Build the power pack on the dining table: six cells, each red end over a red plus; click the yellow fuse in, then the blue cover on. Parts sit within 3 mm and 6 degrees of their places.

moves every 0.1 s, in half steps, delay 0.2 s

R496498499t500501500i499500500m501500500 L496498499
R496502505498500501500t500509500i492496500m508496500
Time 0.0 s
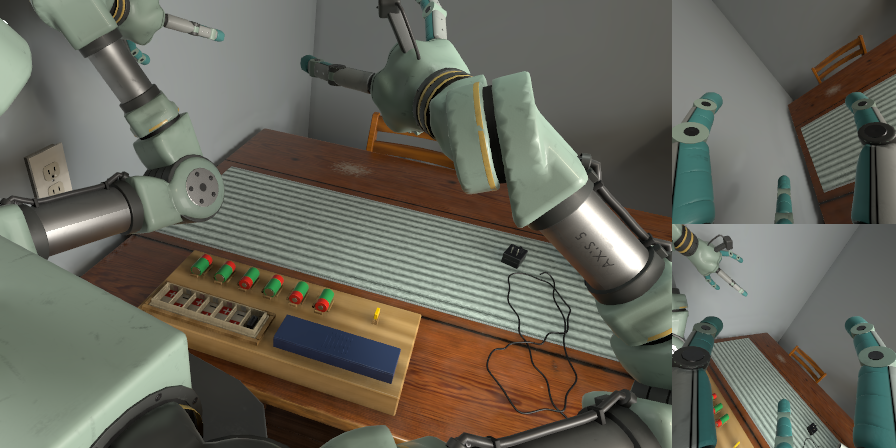C533 R517539394472507596596497528142t500418647i571541647m429541647e580578310 L438550469527531591594511469142t500582647i571459647m429459647e454593406

R494508515494498505500t500512500i490494500m510494500
R491520531487496509500t500511500i491494500m509494500
R486530548481494513500t500508499i491495499m509495499
R481544563474492517500t500506500i491495500m509495500
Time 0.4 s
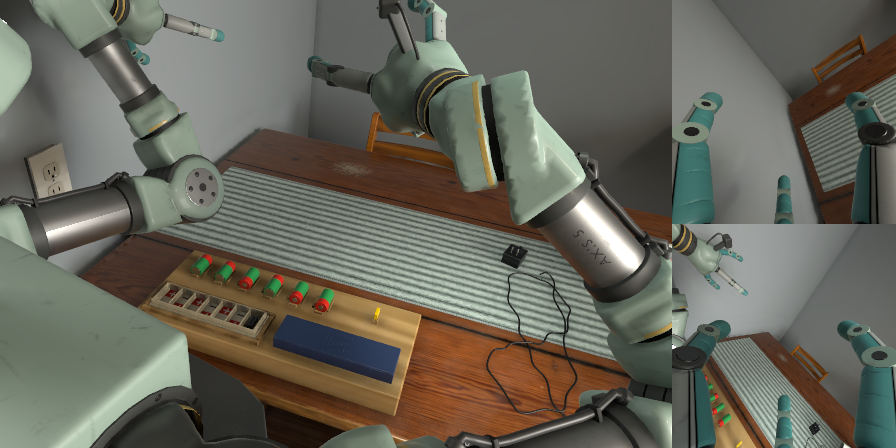C533 R517540395471508595596499529127t500428647i562536647m438536647e580578311 L438550469527531591594511469142t500582647i571459647m429459647e453593406

R476556574469490520500t500505500i491495500m509495500
R472564579466488523500t500506500i490494500m510494500
R466568580466488523500t500507500i490494500m510494500
R461570576464490523500t500508500i490494500m510494500
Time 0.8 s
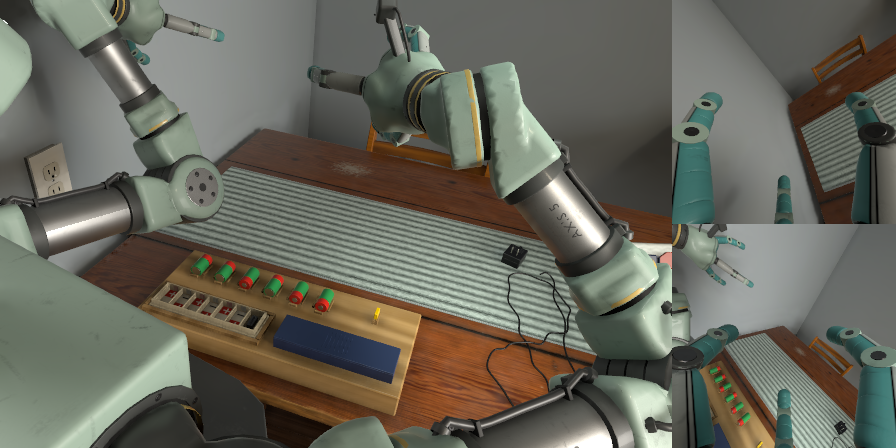C533 R514549407465520591593515533106t500436647i551530647m449530647e577581319 L438550469527531591594511469142t500582647i571459647m429459647e453593406

R457574573464490523500t500508500i490494500m510494500
R452574569464490523500t500508500i490494500m509494500
R449578566464490523500t500508500i496497500m504497500
R442580562463490520500t500508500i496498500m504498500
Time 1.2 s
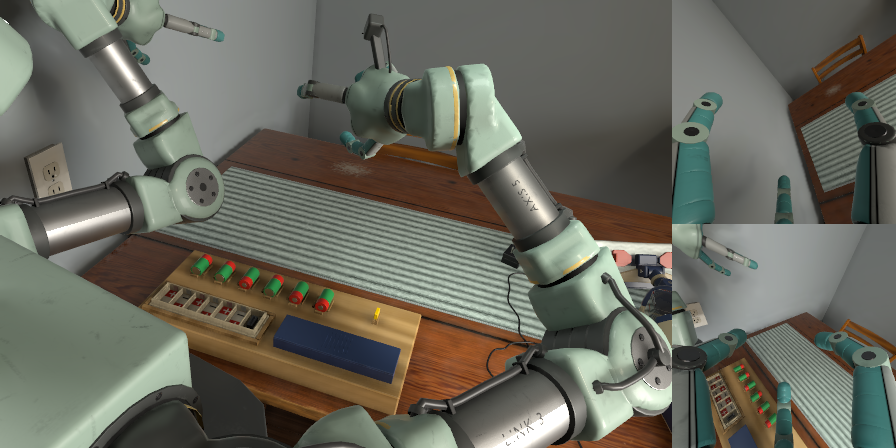C533 R507562421454534582587536533080t500446647i539523647m461523647e571585330 L437550469527531591594511469142t500582647i571459647m429459647e453593406

R439582557463492520500t500501500
R434584553463492520500t500508499i486492497m514492497
R431588548463492520500t500504500i499500500m501500500
R427590543463492518500t500505500i502501500m498501500
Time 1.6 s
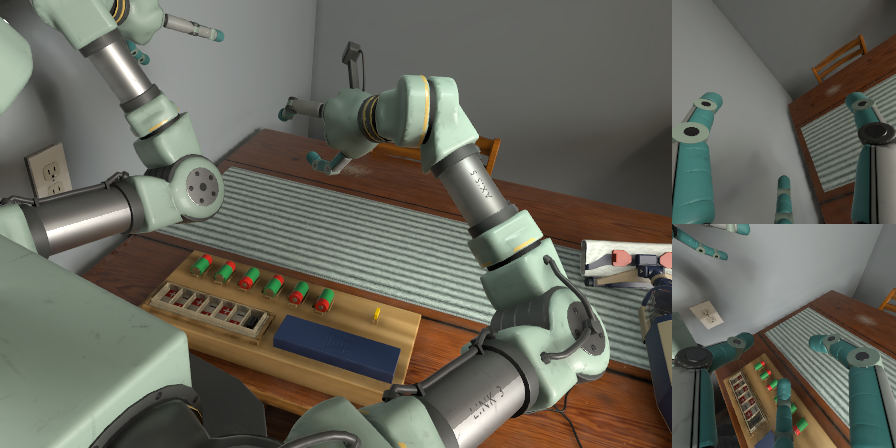C533 R496578432444545570579555528068t500453647i534520647m466520647e562590341 L437550469527531591594511469142t500582647i571459647m429459647e454593406

R427590537463494518500t500503500e433542549
R424590530466494517500
R424592525466494517500
R423594519466494515500
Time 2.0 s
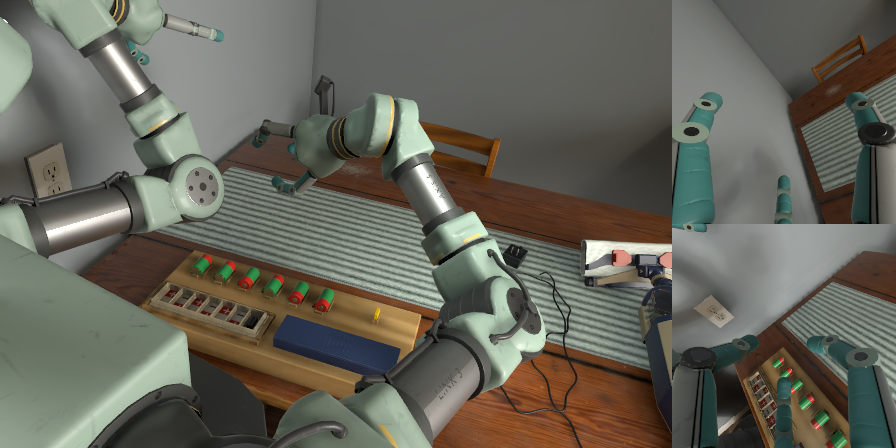C533 R483595440435552556570569517062t500459646i533519646m467519646e552596351 L437550469527531591594511469142t500582647i571459647m429459647e454592406

R423596513469496514500
R424596509471498512500
R425598505471498512500
R429598502472498510500
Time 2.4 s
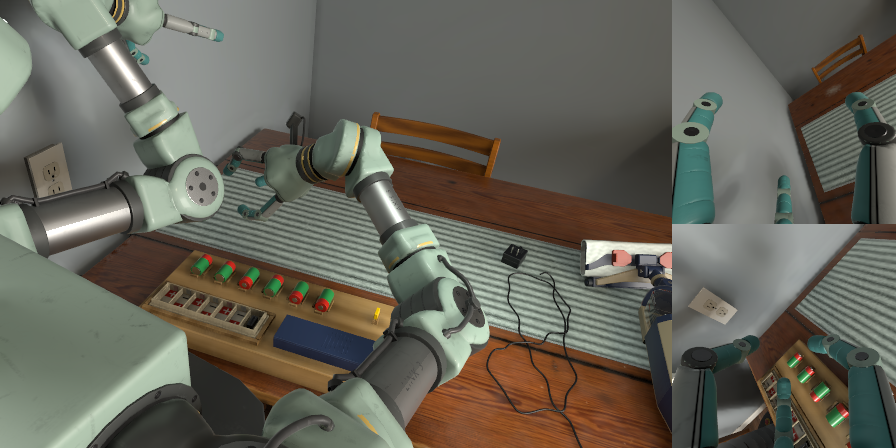C533 R470612443428556542563578504062t500460646i534519646m466519646e540603358 L437550469527531591594510469142t500582647i571459647m429459647e454592406

R430600498474498511500
R437594494477498508500
R444584492479500506500
R458564494484500504500
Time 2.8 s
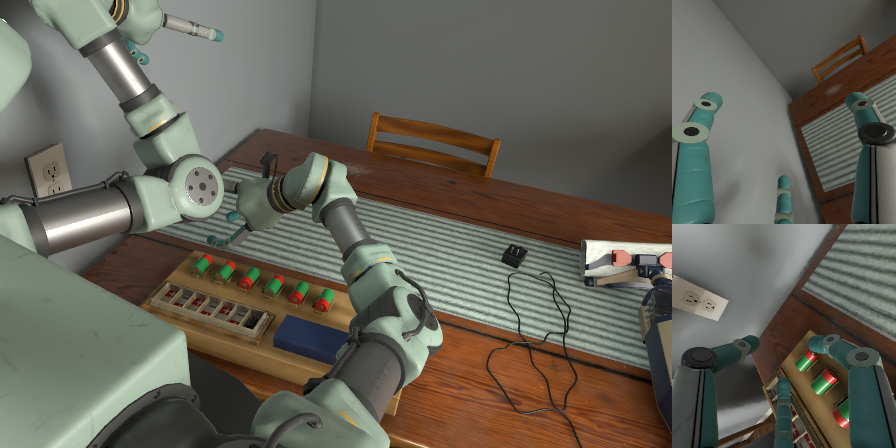C533 R456631444424557531557582491062t500460646i534519646m466519646e529611361 L437550469527531591594510469142t500582647i571459647m429459647e454592406

R469544493491500503500e459524505
R483522495495500503500e474514503
hold
hold
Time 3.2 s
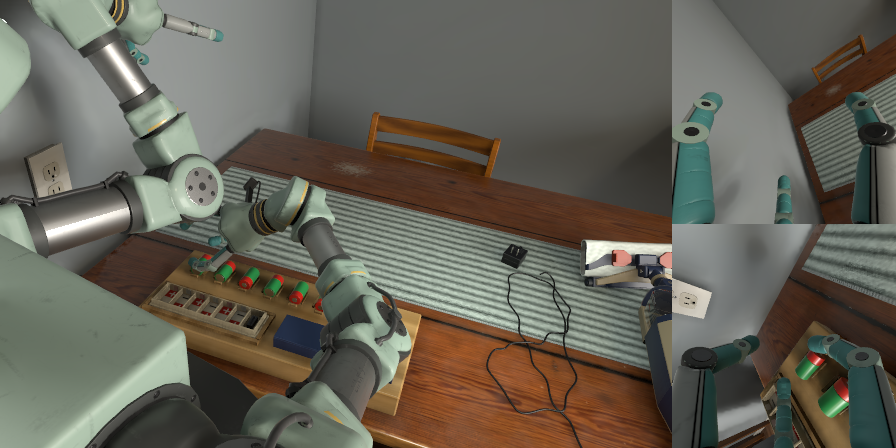C533 R449642443422557525554582483062t500460646i534519646m466519646e520616362 L437550469527531591594510469142t500582647i571459647m429459647e454592406

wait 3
R501496496
R502494494
hold
hold
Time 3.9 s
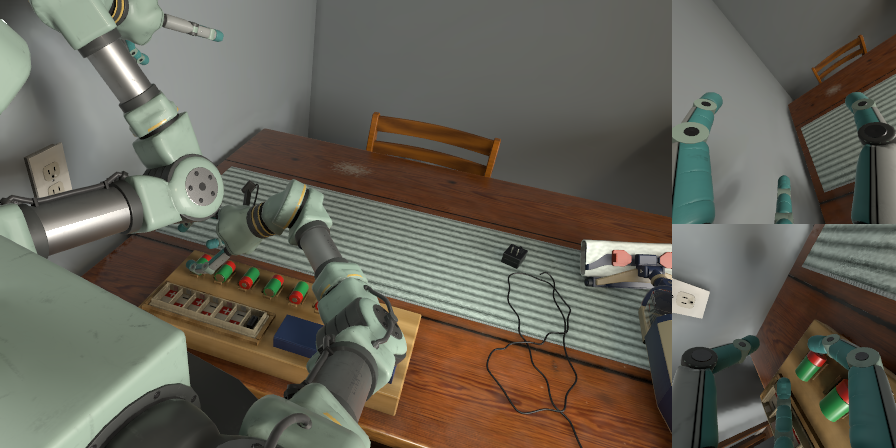C533 R448643443422557525554582483062t500460646i534519646m466519646e519617362 L437550469527531591594510469142t500582647i571459647m429459647e454592406

hold
R502514499
R504528499
R502534499t500504499i494497499m506497499
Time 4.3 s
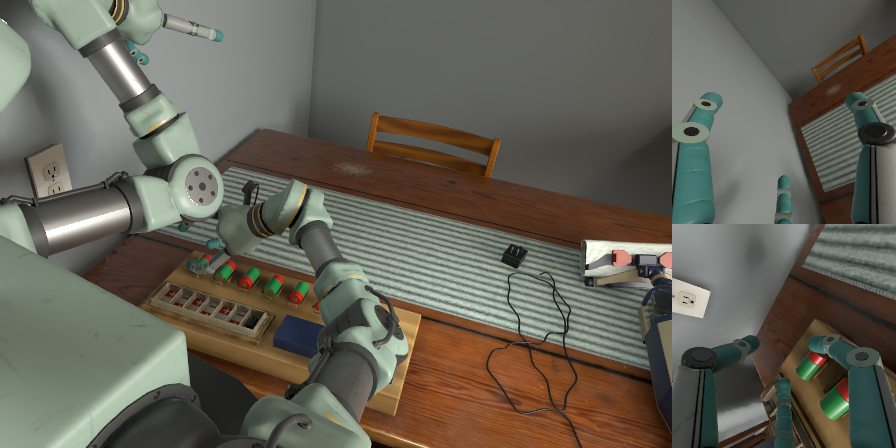C533 R448643443422557525554582483062t500460646i534519646m466519646e519617362 L437550469527531591594510469142t500582647i571459647m429459647e454592406

R501524498t500502500i499499500m501499500
R499514498t500505499i493496498m507496498
Rt500500501i502501501m499501501
Ri502501501m498501501
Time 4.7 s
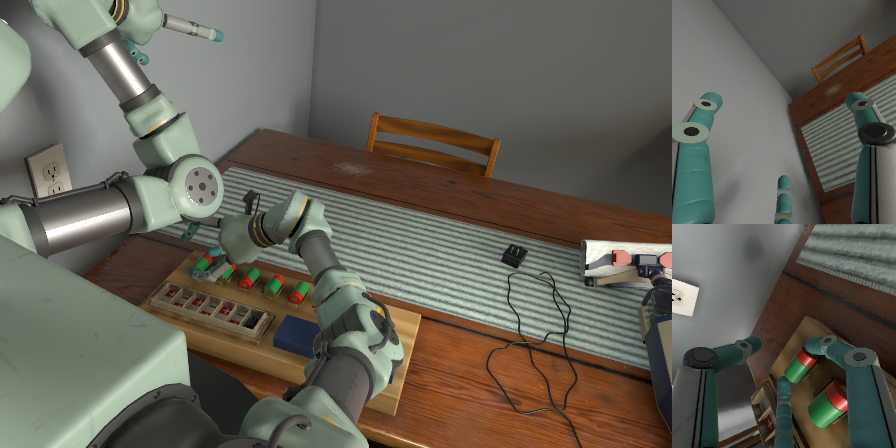C533 R449649443422557525554582483057t500463646i531518646m469518646e518619361 L437550469527531591594510469142t500582647i571459647m429459647e454592406

R501496496t500502501i498499501m502499501
Rt500505500m504498500
Rt500505500
Rt500505500i496497500m504497500
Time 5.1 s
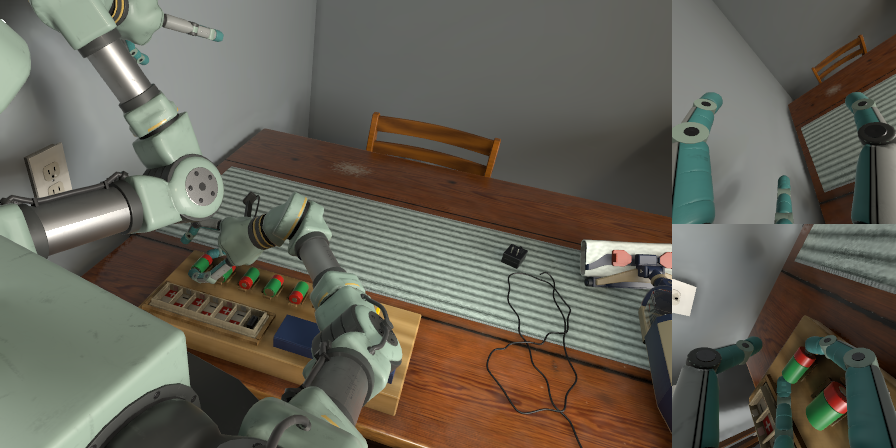C533 R449649443422557525554582483054t500465647i530517647m470517647e518620361 L437550469527531591594510469142t500582647i571459647m429459647e454592406

Rt500503499i496498499m504498499
Rt500511496i485491494m515491494
Rt500519492i474486487m526486487
Rt500519492i471485485m529485485
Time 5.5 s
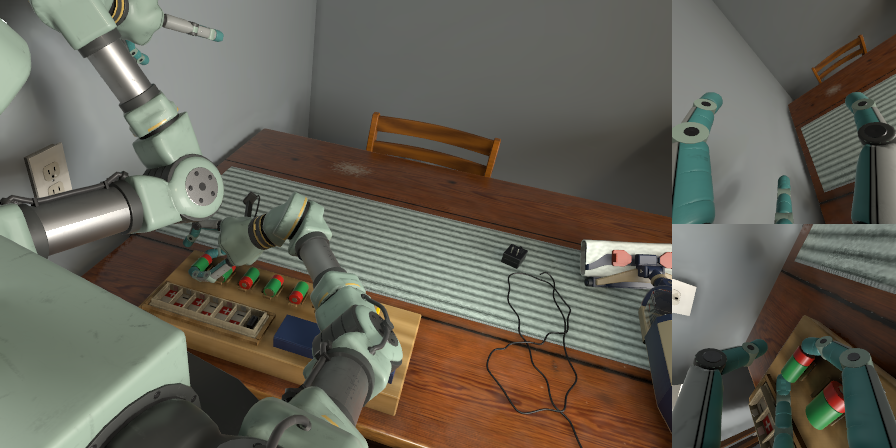C533 R449649443422557525554582483046t500471646i528515647m472515647e518620361 L437550469527531591594510469142t500582647i571459647m429459647e454592406

Rt500509496i474491488m526490488
Rt500485507i500505502m500504502
R501494496i500507503m501507503
R501484498i499508503m501508503
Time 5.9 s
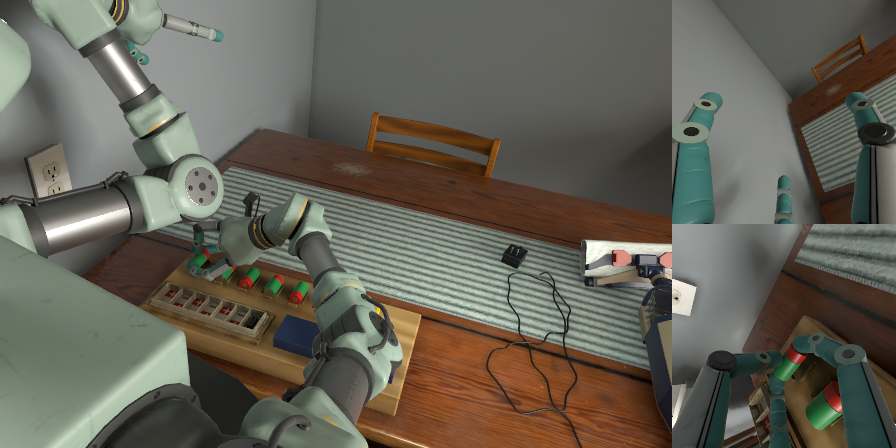C533 R449649443422557525554582483027t500489639i526505644m473505644e518620361 L437550469527531591594510469142t500582647i571459647m429459647e454592406

R499472496i497506501m503506501
R498462491i495506500m505506500
R495460482i494505499m506505499
R488460463i493502498m507503498
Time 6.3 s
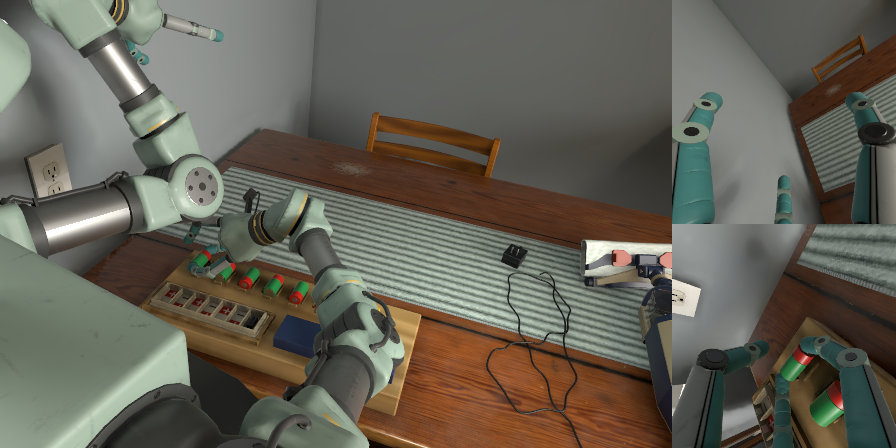C533 R449646443422557525554582483045t500472647i528515648m472515648e518619362 L437550469527531591594510469142t500582647i571459647m429459647e454592406

R480464442m507500498
R471474421i492498498m507498498
R468486411i492497498m508497498e527540466
R469500416i491496497m509496497
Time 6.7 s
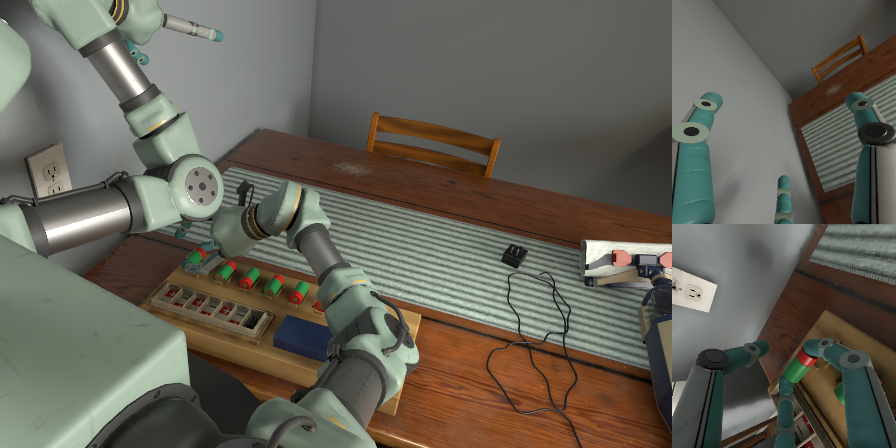C533 R446640436422557525554582483047t500472647i528519648m473519648e523619360 L437550469527531591594510469142t500582647i571459647m429459647e454592406

R474506427i491495497m509495497
R482512449500500500500i490495497m510495497
R487512465m510496497
Ri489496497m511496497
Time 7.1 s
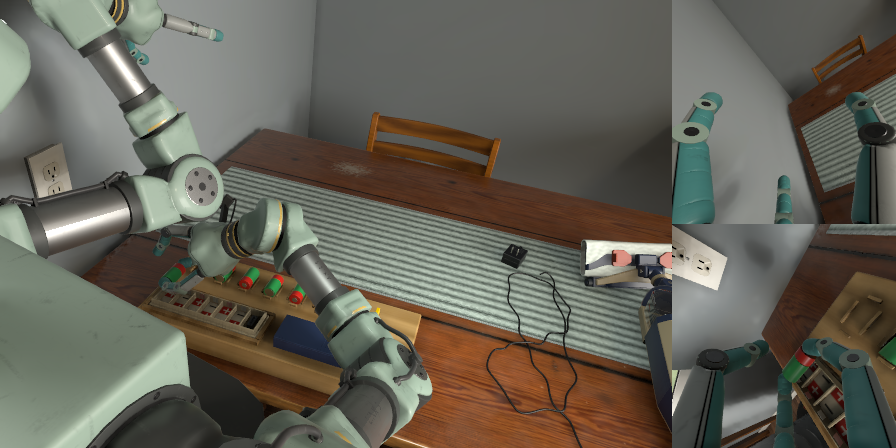C533 R441640422422557526554582483045t500472647i527517647m473516647e527626354 L437550469527531591594510469142t500582647i571459647m429459647e454592406

R498504491i488496496m511496496
Rm512496496
Ri488496496
Ri487497496m513498496
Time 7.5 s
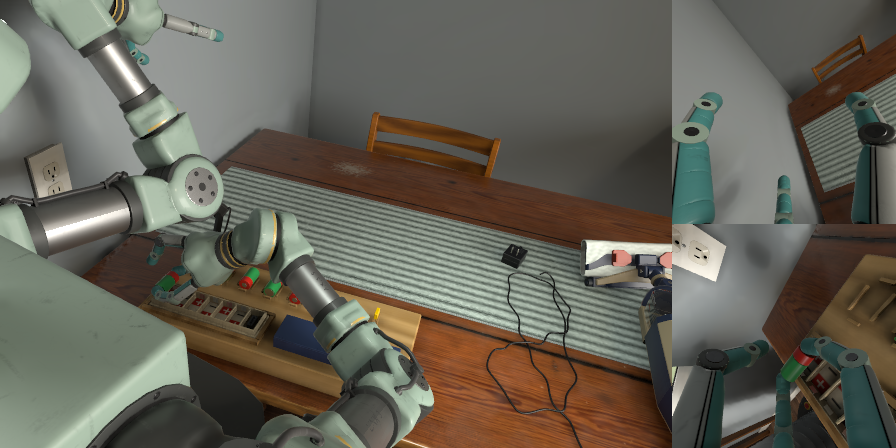C533 R440642419422557526554582483043t500472647i527514647m473514647e528629352 L437550469527531591594510469142t500582647i571459647m429459647e453593406

R501498498
R501508498502500499500i486497496m514498496
R501518498507500498500
R501524498i485497496m515498496
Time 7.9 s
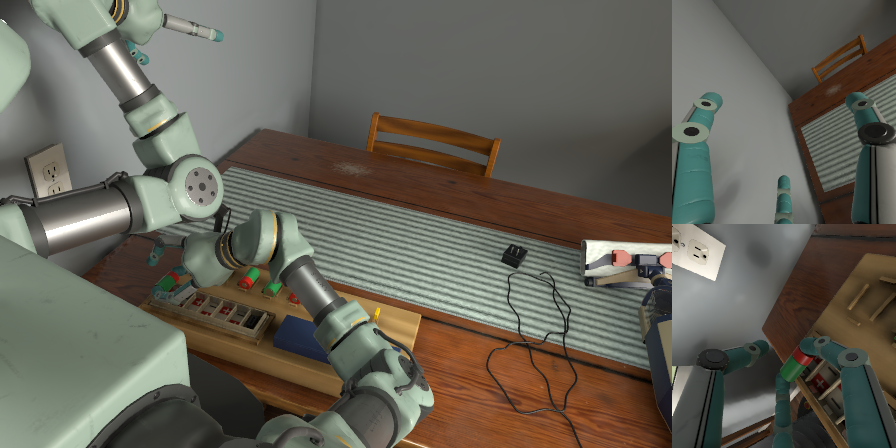C533 R440642419422557526554582483043t500472647i527514647m473514647e528629352 L437550469527531591594510469142t500582647i571459647m429459647e453593406

R499518498t500495500i489500496m511501496
R499510498t500489500i496504497m504505497
Ri497505497m503506497
Ri498505498m502505498
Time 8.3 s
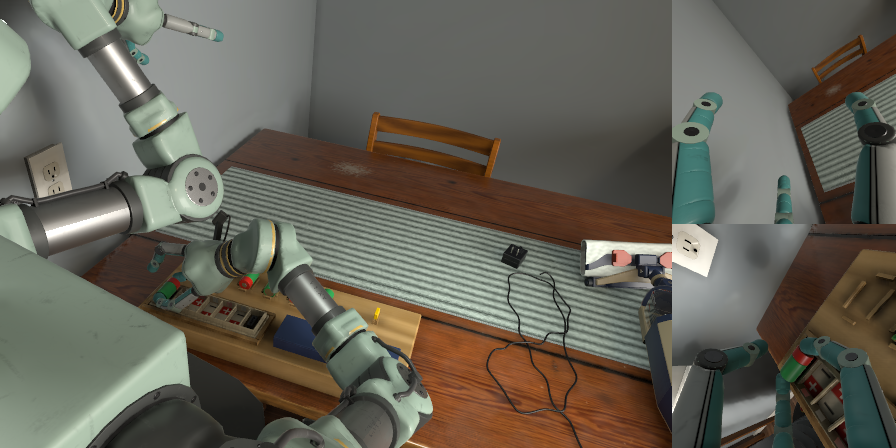C533 R440646420422557527555582485045t500469647i527514647m473515647e528631350 L437550469527531591594510469142t500582647i571459647m429459647e453593406

Ri499504499m501505500
Rt500499500i500503499m499505500
R503496497i500502500m498505501
R503480497i501501500m497505501
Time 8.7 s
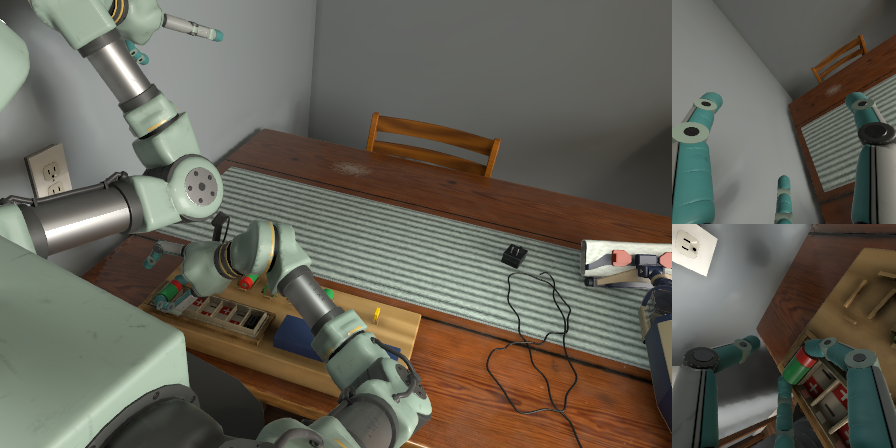C533 R439647420422557527555582485055t500461647i529520645m472517645e527631350 L437550469527531591594510469142t500582647i571459647m429459647e453593406

R502462499i503500501m497503501
R513454504i505499501m496501501
R528460512i504499501m496498501
R557472525498498499500i503499501
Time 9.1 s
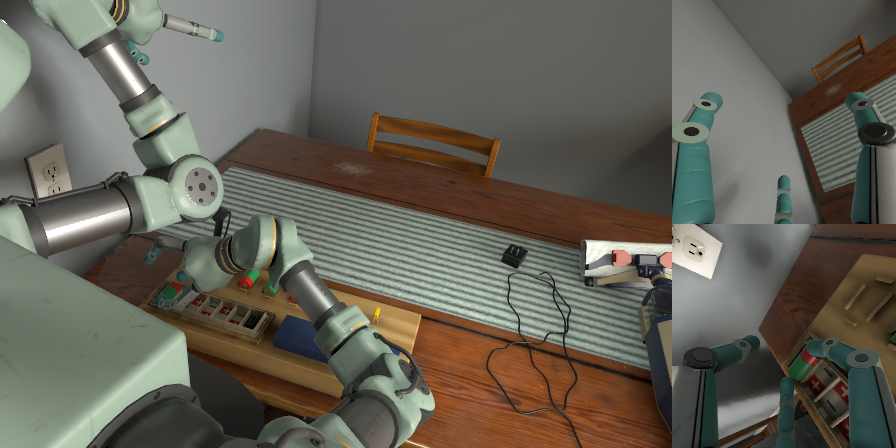C533 R440643420422557527555582485060t500461647i530521645m469522646e528630351 L437550469527531591594510469142t500582647i571459647m429459647e453593406

R581482537
R602494549496500499500
R610502551
R604510550496500499500
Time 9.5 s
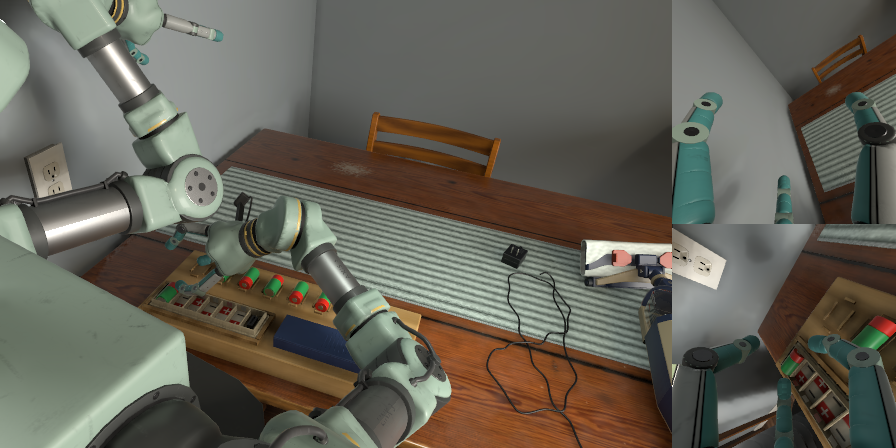C533 R451639425422557526555582485063t500461647i534520646m466520646e532624352 L437550469527531591594510469142t500582647i571459647m429459647e453593406

R590512541e508478507
R564514530498500499500 L499496496
R541516516
R519510508
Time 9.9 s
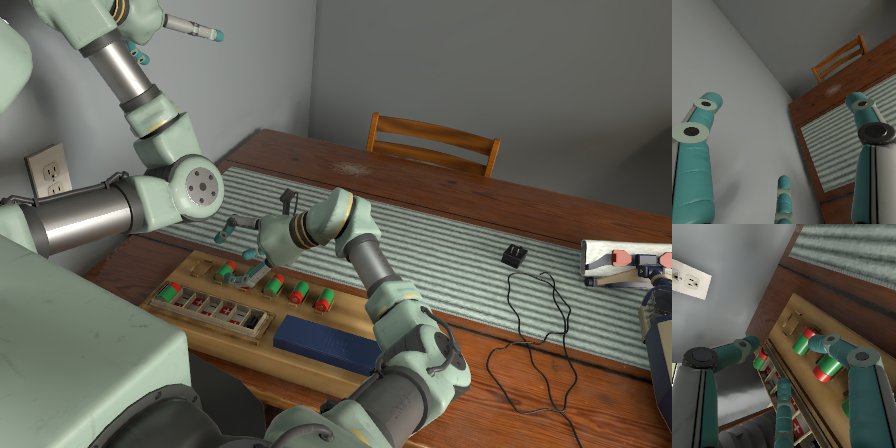C533 R469641434422558525555581483063t500461647i534520647m466520646e537618353 L437550469527531591594511469142t500582647i571459647m429459647e454593406

hold
R501498498
hold
hold
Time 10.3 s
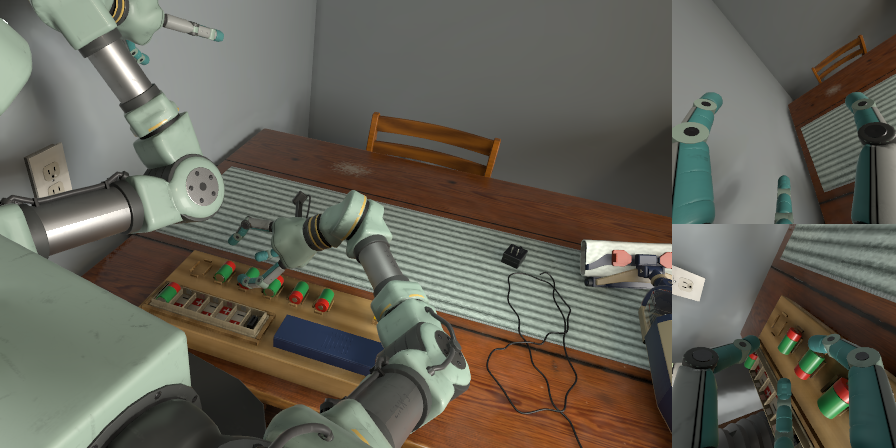C533 R473643435423558525556581482063t500461647i534520647m466520646e537618353 L437550469527531591594510469142t500582647i571459647m429459647e454592406

hold
R499498498
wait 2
R496514499
R496530499t500501500
R497534497t500505499i495497499m505497499
R499526498t500502500i498499500m502499500
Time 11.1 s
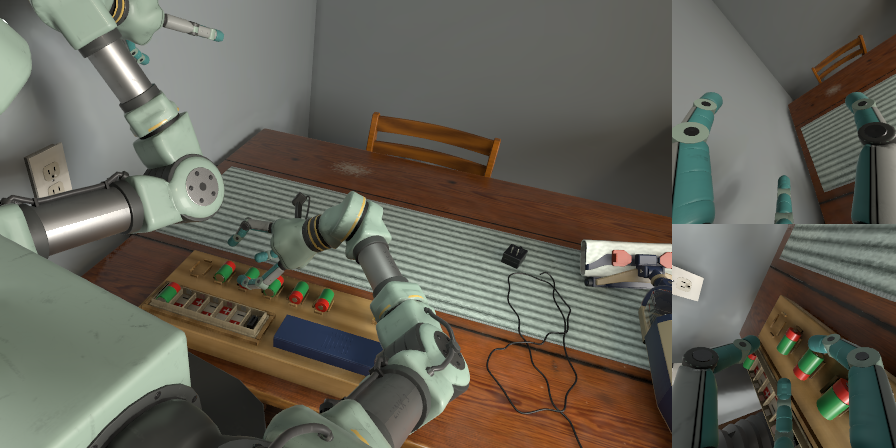C533 R472645435423558525556581482063t500461647i534520647m466520646e537618353 L437550469527531591594510469142t500582647i571459647m429459647e454592406

Rt500505499i493496499m506496499
Rt500499500i501501500m499500500
R501498498
Rt500503501i498499501m502499501
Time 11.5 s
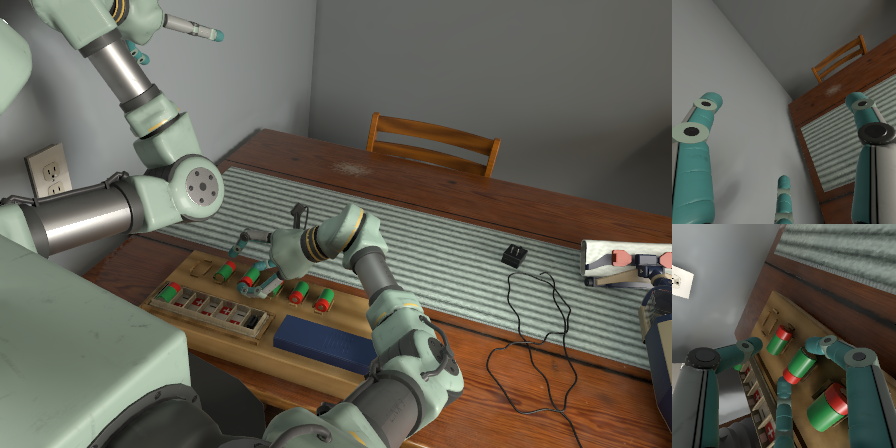C533 R472649436423558525556581482054t500465646i530517646m470518646e535621353 L437550469527531591594510469142t500582647i571459647m429459647e454592406

hold
hold
Rt500505500i495497500m505497500
Rt500502500i498499500m501499500
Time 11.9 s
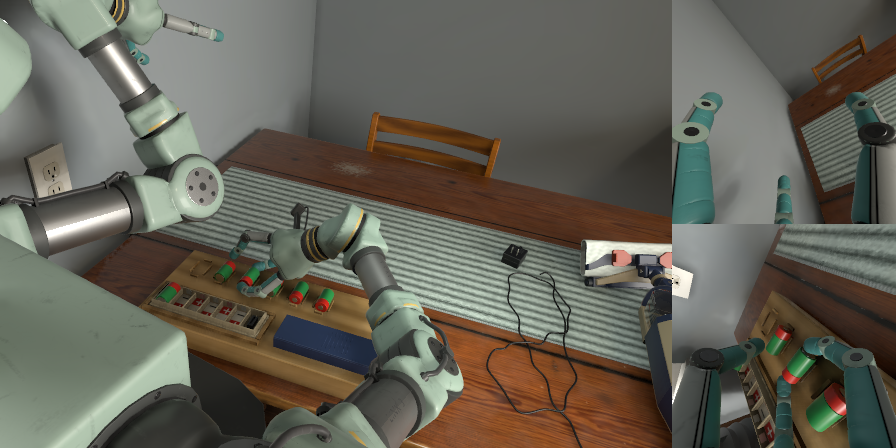C533 R472649436423558525556581482051t500467647i529517647m470517647e535621353 L437550469527531591594510469142t500582647i571459647m429459647e454592406

Rt500507498i491495497m509495497
Rt500513495i481490492m519490492
Rt500517492i476487488m524487488
R499494496t500511495i479490490m521490490
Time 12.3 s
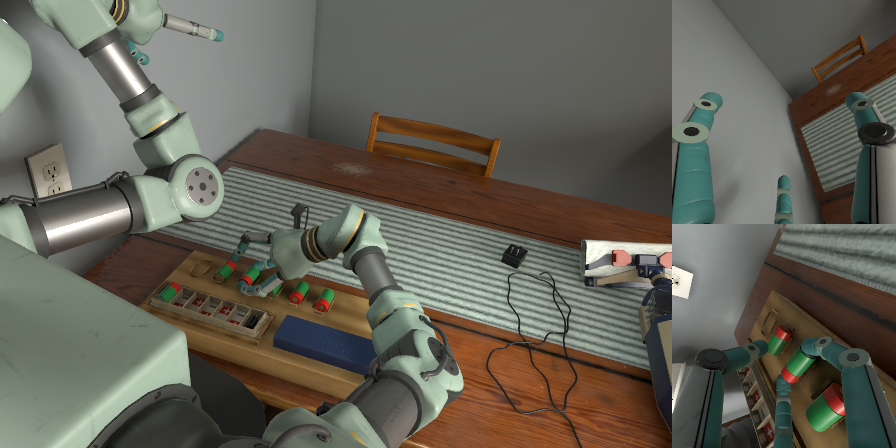C533 R472649436423558525556581482043t500473646i527514647m472515647e535621353 L437550469527531591594510469142t500582647i571459647m429459647e454592406

R499484496t500490504i499503501m502503501
R499472496t500486507m503507503
R492462491i499507502m504508502
R482458484i496505501m505504501
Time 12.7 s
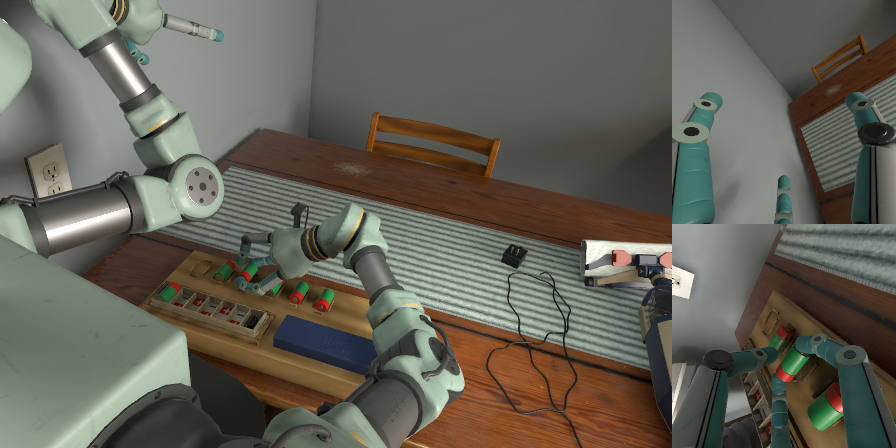C533 R472648435423558525556581482037t500479644i527509646m472510646e536620353 L437550469527531591594510469142t500582647i571459647m429459647e454592406

R457460469t500499500i494505500m506502499
R436466454499500502500m506500499
R415478441i493501499m507498499
R409488435501502502500i492499498m507497498
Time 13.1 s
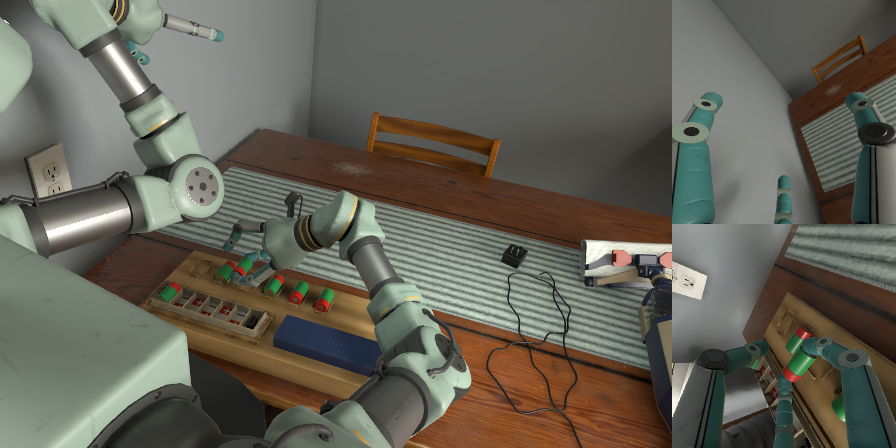C533 R468641432423558525556581482046t500472647i528517648m473517648e537619353 L437550469527531591594510469142t500582647i571459647m429459647e454592406

R412498438i492498498m508497498e479540487
R425506444i491497497m508497497e476538489
R445510461i491496497m509497497
R464512473i490496497m509497497
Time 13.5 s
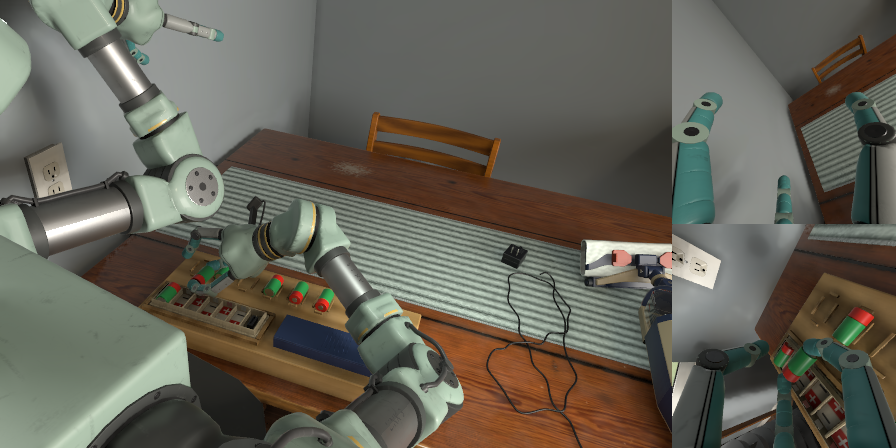C533 R452640422423558526555582482046t500472646i528518648m473516648e536624350 L437550469527531591594510469142t500582647i571459647m429459647e454592406

R481508486i490496497m510497497
Ri489496497
Rm511497496
Ri488496496
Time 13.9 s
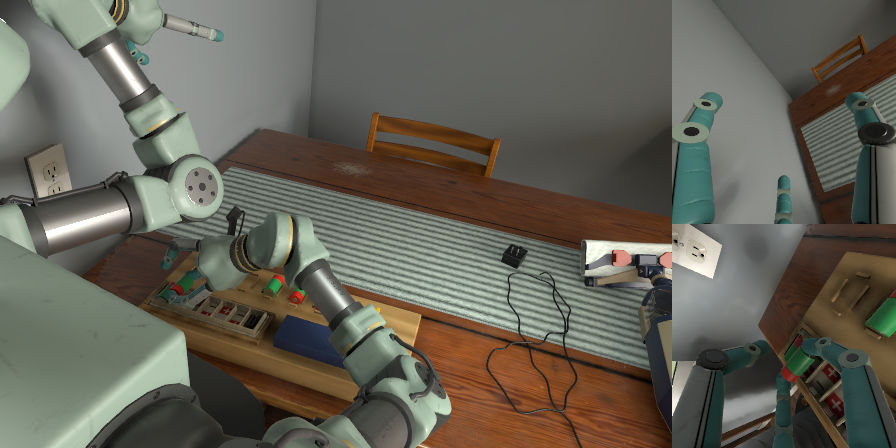C533 R446642418422558526555582482044t500472646i527516648m473515647e533628349 L437550469527531591594510469142t500582647i571459647m429459647e454593406

Rm512497496
Ri487497496
Ri486497496m513498496
R503506497502498501500
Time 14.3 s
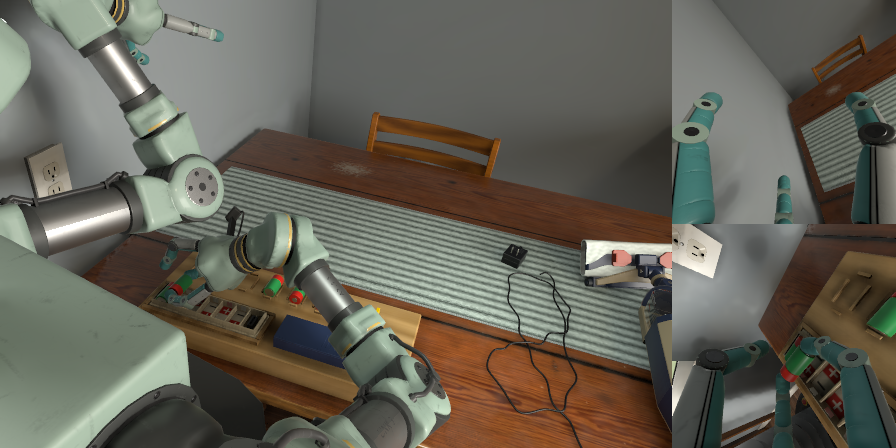C533 R446642418422557526555582482043t500472646i527514647m473514647e532628349 L437550469527531591594510469142t500582647i571459647m429459647e454593406

R504516495504496499500i485497495
R504524495504496499500m514498496
R501520496t500498500i486499495m512499496
R501514498t500489500i494504497m505504497
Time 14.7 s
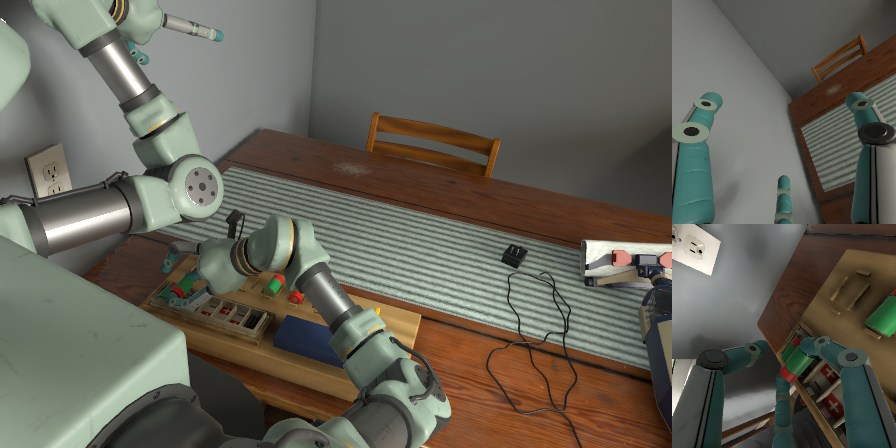C533 R446644417422557525555582484043t500472646i527514647m473514647e533629349 L437550469527531591594510469142t500582647i571459647m429459647e454592406

Rt500489500i496505497m503506497
Ri498505497m502506497
Ri499504498m501505498
Ri500504499m500504499
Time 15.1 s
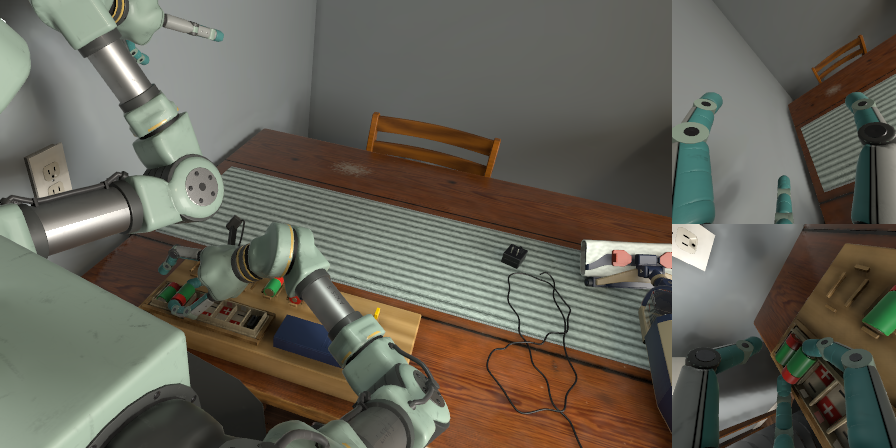C533 R446647417422557525555582485052t500462647i527517645m472517645e532630348 L437550469527531591594510469142t500582647i571459647m429459647e454592406

Ri501503500m500504500
R501484496i502502501m499503501
R501466496i503502501m498502502
R503456503i504500502m497501502
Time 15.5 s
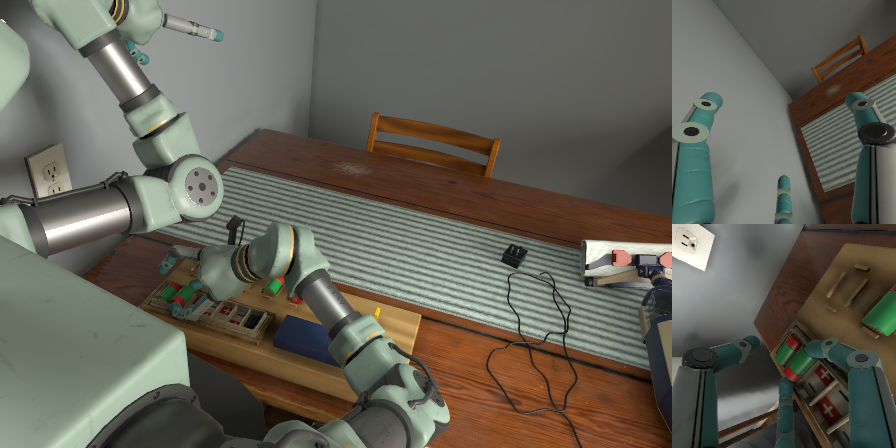C533 R446647417422557525555582485057t500461647i528521644m471520644e532630348 L437550469527531591594510469142t500582647i571459647m429459647e454593406

R507460511i504499501m497498501
R519468528i503498501m497498501
R532478547498500499500
R545488566498502501500m499499500
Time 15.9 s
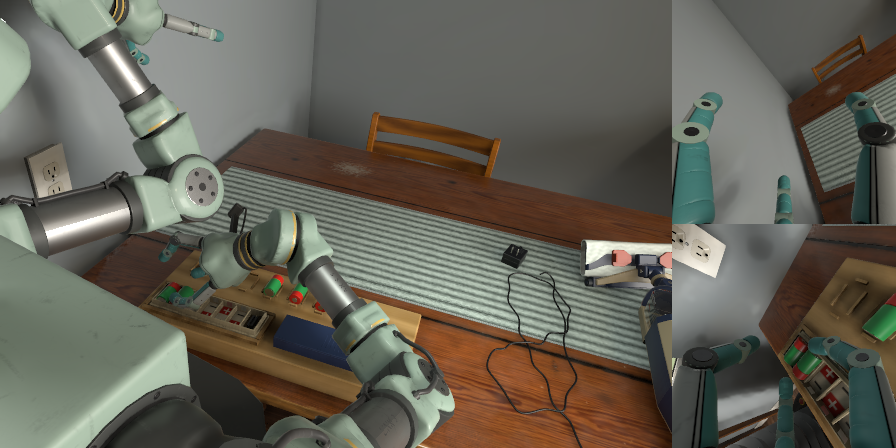C533 R447641419422557525555582485062t500461647i533521646m467521646e533627350 L437550469527531591594510469142t500582647i571459647m429459647e454593406

R549498573
R548508571498502499500
R542514563498502499500
R532516545
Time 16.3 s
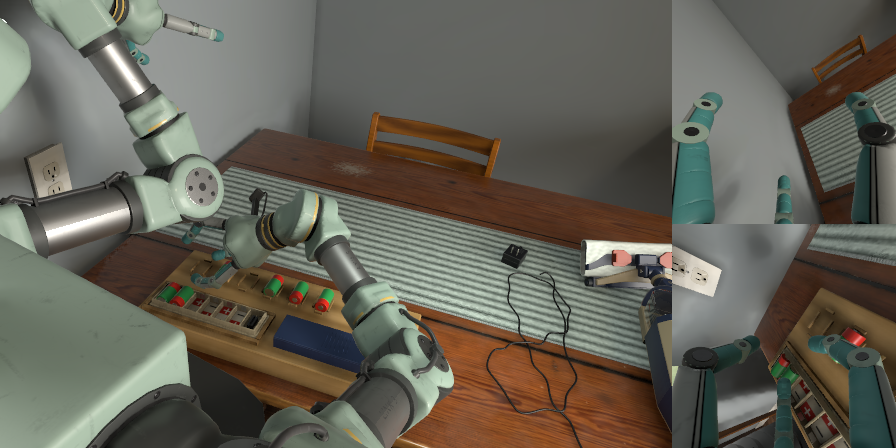C533 R455639431422557525555582483062t500461646i534520646m466520647e533621354 L437550469527531591594510469142t500582647i571459647m429459647e454593406

R521516527
R511510512
R503504503
hold
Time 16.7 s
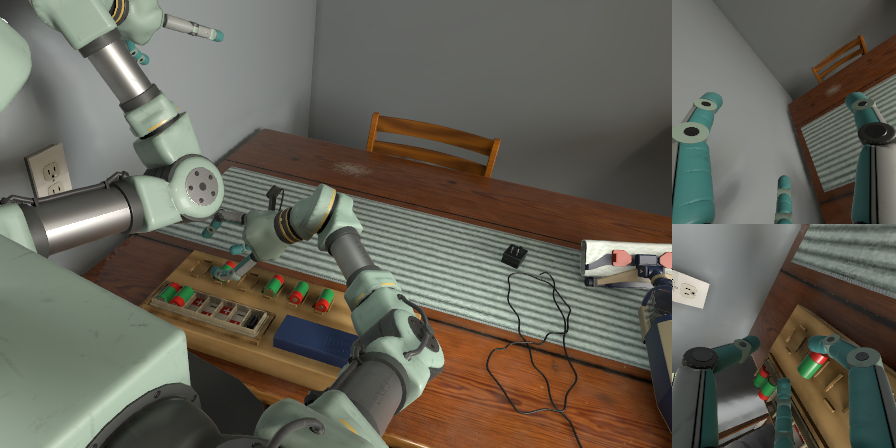C533 R461643439422557525555582482062t500461646i534520646m466520646e530617358 L437550469527531591594510469142t500582647i571459647m429459647e454592406

hold
hold
R501514498
R501530498
R499534498t500504499i495497499m505497499
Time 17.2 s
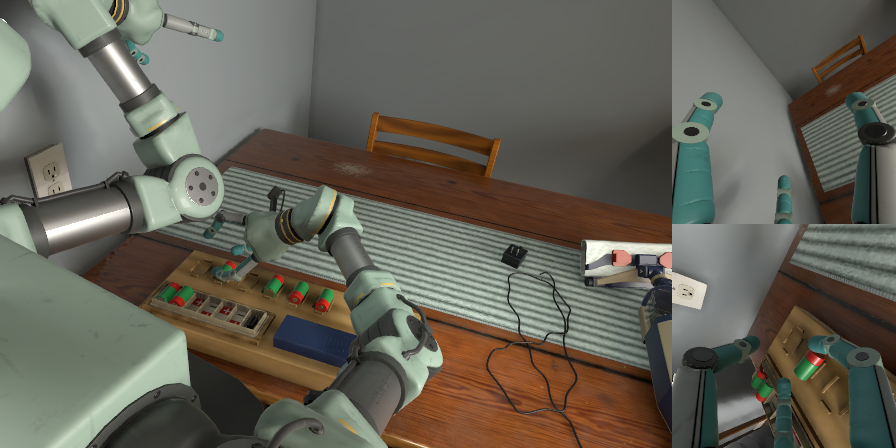C533 R461643439422558525555582482062t500461646i534520646m466520646e529617358 L437550469527531591594510469142t500582647i571459647m429459647e454592406

R499524498t500502500i499499500m501499500
R499512496t500505499i494496499m506496499
Rt500499501i501500501m499501501
hold
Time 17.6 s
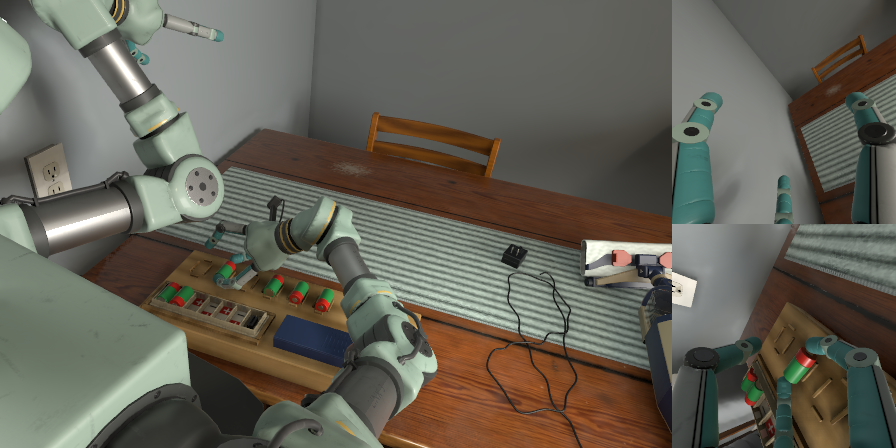C533 R461649439422557525555582482057t500463646i532518646m468518646e528619357 L437550469527531591594510469142t500582647i571459647m429459647e454592406

Rt500503501i498499501m502499501
Rt500505500i496498500m504497500
R501496498t500506500i495497500m505497500
Rt500506500i495497500m505497500
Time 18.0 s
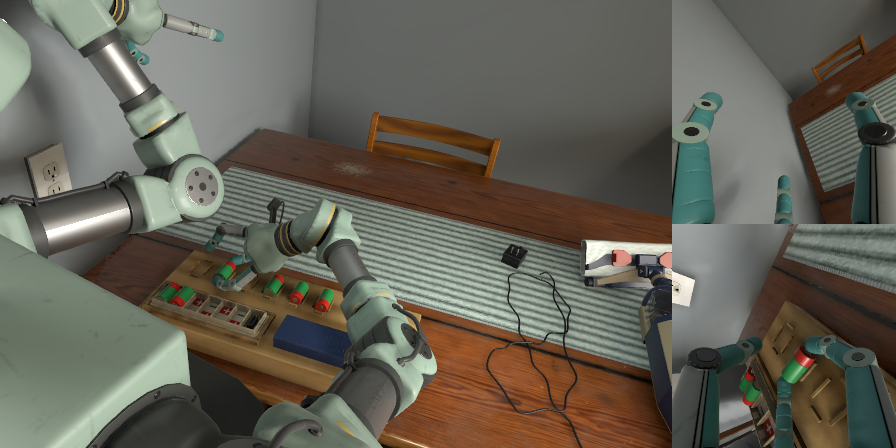C533 R461649439422558525555582482054t500465647i530517647m470518647e528620357 L437550469527531591594510469142t500582647i571459647m429459647e454592406

Rt500504499i495497498m505497498
Rt500510496i485492494m515492494
Rt500515493i477488489m523488489
R499484498t500512495i479490491m521490491
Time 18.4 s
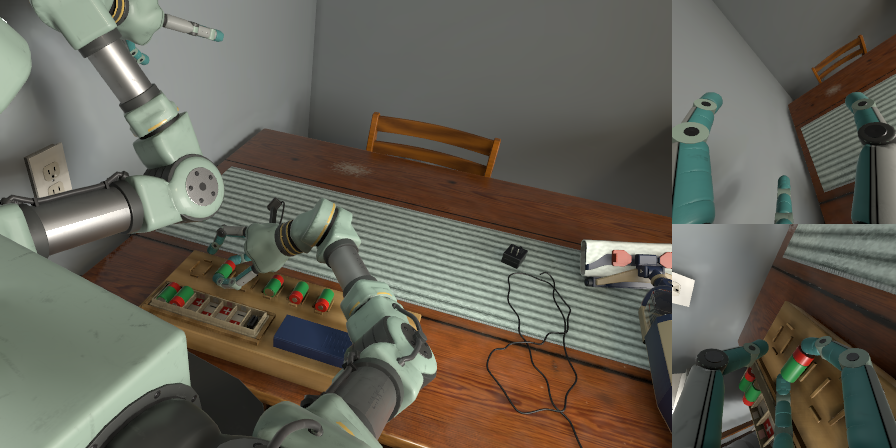C533 R461649439422558525555582482044t500472646i528514647m472514647e528620357 L437550469527531591594510469142t500582647i571459647m429459647e454592406

R499472496t500504499i481494493m519494493e499494504
R498462491t500488506i499504502m503506502
R497460482i499505502m503507502
R488460463i498506502m502505502
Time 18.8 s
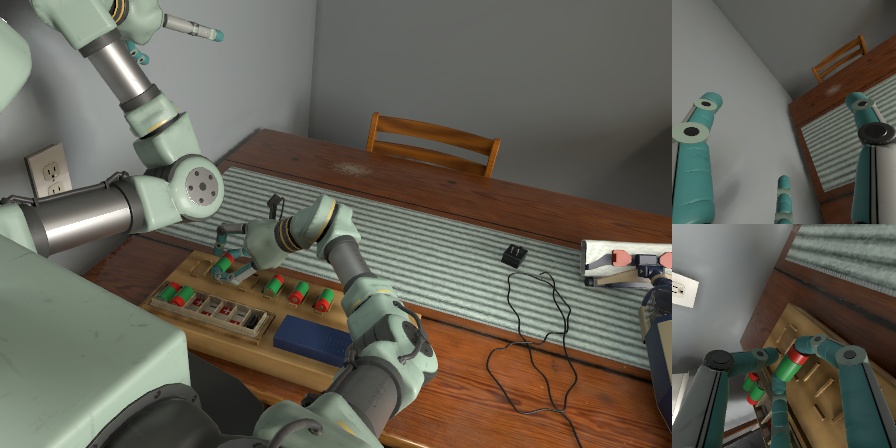C533 R461647439422558525555582482032t500484642i527508645m473508645e528619357 L437550469527531591594510469142t500582647i571459647m429459647e454592406

R482464440i495505500m504504500
R474476419i494504499m505502499
R472486412i493503499m506501499
R471498416i493501498m507499498
